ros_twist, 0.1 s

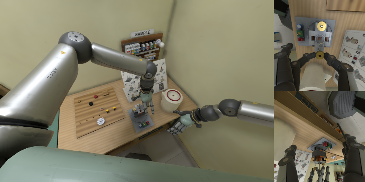R 400 -207 947, 11 46 -88, -97 25 1, 126, tips 0 -76 145, 23 74 147, 0 74 147, -23 74 146. L 495 -4 984, 1 1 -100, 87 49 1, 18, tips 0 20 144, 23 -78 145, 0 -16 145, -23 -89 140. Base. Head 7 51. Camera 131 6 1573, 62 7 -78, 11 -99 0

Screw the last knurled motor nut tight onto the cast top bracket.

right_twist: {linear: {x: 0.000, y: 0.000, z: 0.000}, angular: {x: 0.00, y: 0.00, z: 0.00}}
right_gripper: {position: 0.126}
right_thumb: {thumb_x: 0.000, thumb_y: 0.000, thumb_z: 0.000}
right_index: {index_x: 0.000, index_y: 0.000, index_z: 0.000}
right_middle: {middle_x: 0.000, middle_y: 0.000, middle_z: 0.000}
right_ring: {ring_x: 0.000, ring_y: 0.000, ring_z: 0.000}
left_twist: {linear: {x: -0.010, y: -0.001, z: -0.020}, angular: {x: 0.00, y: 0.00, z: 0.00}}
left_gripper: {position: 0.003}
left_thumb: {thumb_x: 0.000, thumb_y: 0.000, thumb_z: 0.000}
left_index: {index_x: 0.000, index_y: 0.000, index_z: 0.000}
left_middle: {middle_x: 0.000, middle_y: 0.000, middle_z: 0.000}
left_ring: {ring_x: 0.000, ring_y: 0.000, ring_z: 0.000}
cmd_vel: {linear: {x: 0.000, y: 0.000}, angular: {z: 0.00}}
head: {pan: 0.00, tilt: 0.00}
